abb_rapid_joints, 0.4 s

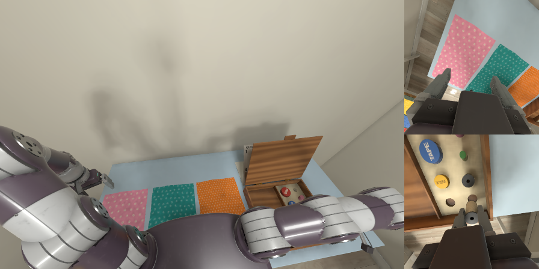R joints 90 70 4 74 0 33 -91, 57 -671 106, 0 2 -100, 1 -100 -2, 28. L joints 41 18 5 122 0 35 -22, 306 404 334, 1 0 -100, 34 -94 0, 94. Torso joints 852. Base. Camera 19 -14 929, 68 -9 -72, -14 -99 0
T_ROB_R: MoveAbsJ [90.3,70.0,3.7,74.0,-0.2,33.3,-90.6], vmax, fine, tool0;
T_ROB_R: g_MoveTo 28.5;
T_ROB_L: MoveAbsJ [41.5,17.9,5.2,121.9,0.3,34.7,-21.9], vmax, fine, tool0;
T_ROB_L: g_MoveTo 94.0;
Set_torso [852.2];
Set_base [0.0,0.0,0.0];

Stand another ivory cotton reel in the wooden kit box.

T_ROB_R: MoveAbsJ [90.3,75.1,4.1,69.9,-0.3,31.5,-90.4], vmax, fine, tool0;
T_ROB_R: g_MoveTo 23.6;
T_ROB_L: MoveAbsJ [41.4,17.9,5.2,121.9,0.2,34.6,-21.8], vmax, fine, tool0;
Set_base [-0.1,-0.2,0.0];
